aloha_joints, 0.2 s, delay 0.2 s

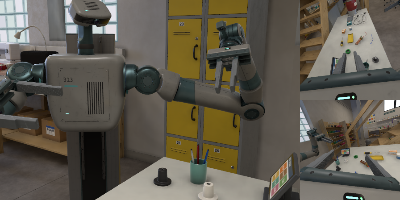R joints 46 24 -16 118 -87 66 4, 575 -17 265, 18 98 -7, 91 -19 -36, 128. L joints 1 72 56 134 -82 91 8, 434 449 286, 78 -28 -57, -44 -88 -17, 30. Torso joints 546. Camera 1311 191 427, -98 5 -20, 5 100 1
[0.023, 1.265, 0.980, 2.346, -1.433, 1.582, 0.131, 0.24, 0.811, 0.414, -0.283, 2.054, -1.518, 1.150, 0.063, 1.00, 0.546]

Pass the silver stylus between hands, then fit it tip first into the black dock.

[-0.048, 1.341, 0.789, 2.374, -1.331, 1.538, 0.019, 0.24, 0.811, 0.413, -0.283, 2.054, -1.518, 1.150, 0.063, 1.00, 0.546]
